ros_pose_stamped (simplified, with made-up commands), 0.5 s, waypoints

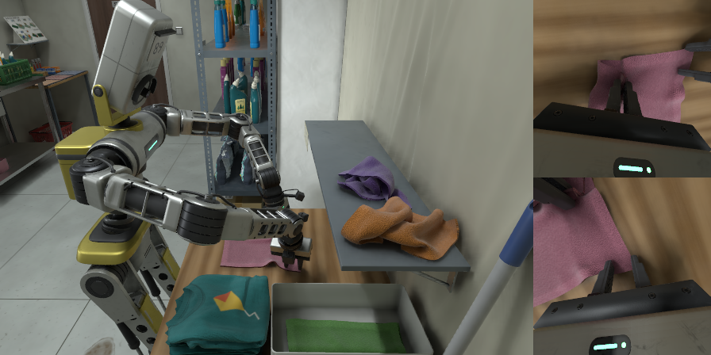R 514 -92 848, 9 34 -94, 97 -25 1, 31. L 487 34 856, 23 -16 -96, -34 -94 8, 7. Base. Camera 462 -931 1559, -3 89 -45, 100 3 -1
right_pose: {position: {x: 0.5144, y: -0.0921, z: 0.8481}, orientation: {x: -0.778, y: -0.602, z: -0.144, w: 0.107}}
right_gripper: {position: 0.0310}
left_pose: {position: {x: 0.4867, y: 0.0342, z: 0.8565}, orientation: {x: 0.976, y: -0.167, z: 0.126, w: 0.060}}
left_gripper: {position: 0.0069}
base: {forward: 0.0000, left: 0.0000, turn_left: 0.000}

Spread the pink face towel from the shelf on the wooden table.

right_pose: {position: {x: 0.5128, y: -0.0951, z: 0.8461}, orientation: {x: -0.781, y: -0.601, z: -0.135, w: 0.103}}
left_pose: {position: {x: 0.4877, y: 0.0360, z: 0.8570}, orientation: {x: 0.977, y: -0.164, z: 0.126, w: 0.060}}
left_gripper: {position: 0.0179}
